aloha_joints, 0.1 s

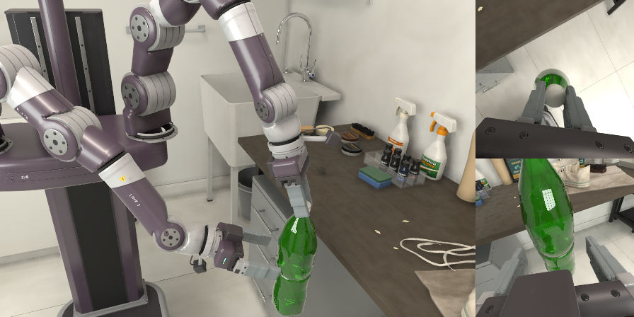R joints -53 61 57 24 -38 -37 24, 389 383 826, 23 91 -33, 97 -24 0, 94. L joints 34 17 23 107 -20 15 -145, 401 446 952, 22 25 -94, 77 -64 1, 30. Torso joints 696. Camera 922 102 1368, -83 31 -45, 34 94 3
[0.598, 0.298, 0.393, 1.873, -0.350, 0.258, -2.530, 0.32, -0.925, 1.058, 1.001, 0.411, -0.655, -0.642, 0.411, 1.00, 0.696]

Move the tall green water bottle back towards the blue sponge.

[0.622, 0.270, 0.375, 1.892, -0.329, 0.283, -2.551, 0.21, -0.886, 0.897, 1.181, 0.499, -0.637, -0.742, 0.342, 1.00, 0.697]
